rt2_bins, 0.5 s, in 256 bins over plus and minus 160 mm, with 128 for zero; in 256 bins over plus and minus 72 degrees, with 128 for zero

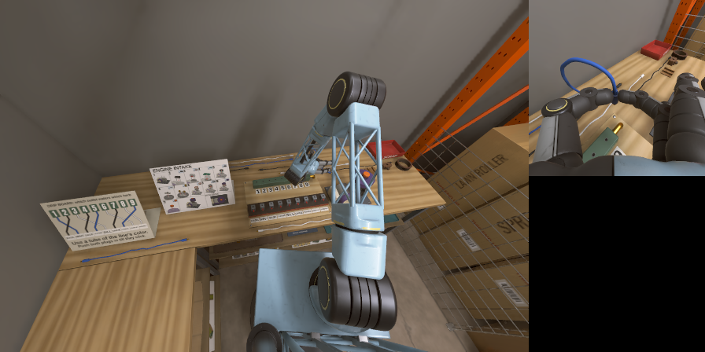R 769 -74 203, 75 -57 -33, -60 -80 0, 6, tips 0 -18 158, 30 106 172, 0 11 160, -30 95 176. Base. Head 3 53. Camera 14 207 1004, 60 3 -80, 5 -100 0

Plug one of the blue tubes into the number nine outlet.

0 111 156 65 128 128 128 255 128 128 128 128 128 128 128 128 128 128 128 128 128 128 128 128 128
